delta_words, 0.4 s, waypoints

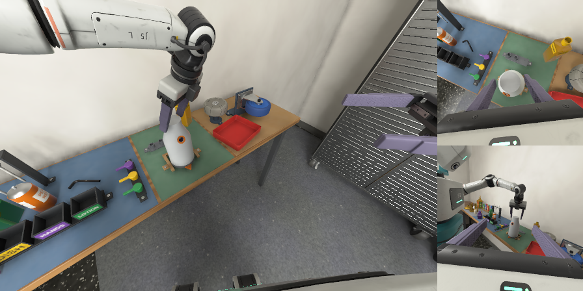R 285 163 237, -98 7 19, 19 0 98, 128. L -151 280 392, -41 90 17, 38 0 92, 80. Camera 480, 0 71 70, 100 0 0

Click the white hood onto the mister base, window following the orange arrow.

R right 0 tipaway 0 L left 15 up 44 near 27
